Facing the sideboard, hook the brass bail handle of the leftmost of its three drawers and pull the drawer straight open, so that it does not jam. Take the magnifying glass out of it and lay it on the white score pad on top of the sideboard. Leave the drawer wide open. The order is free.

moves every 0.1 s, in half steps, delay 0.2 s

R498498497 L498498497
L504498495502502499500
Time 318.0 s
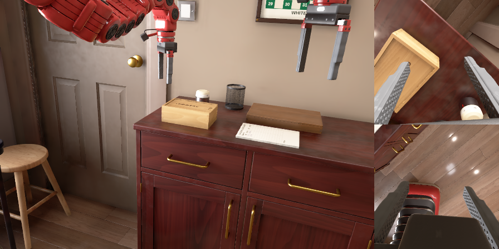C521 R572531416500600500544500410080e534461384 L478563531500600500456500590080e452501490

L513498491502504496500e496508498
L530496480507510492500e480518497
L549496469511516487500e466530501
L570498453514524482500e458544504
L587500439517530475500e460550502
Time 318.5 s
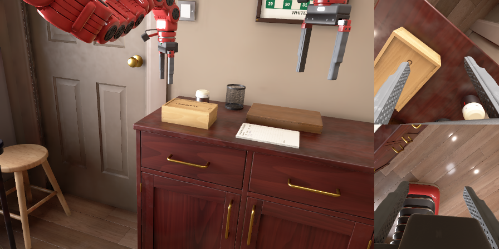C521 R572531416500600500544500410080e534461384 L480563530501600501458499591080e451502489

Re504500502 L593504424518534474500e468554491
Re502502503 L590504414519534476500e476550481
L577510399520532480500
L559516384521528485500
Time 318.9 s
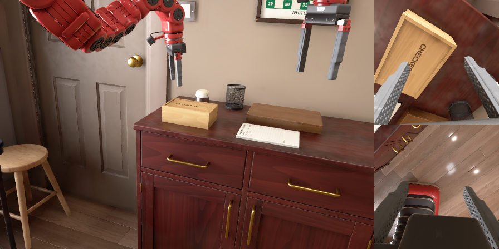C521 R572531416500600500544500410080e534461384 L493563522513599511472493596080e444510488

L541524373521524492500
L528528365524522495500
L518532360523520498500e494532438
L517532358523520498495e501528434
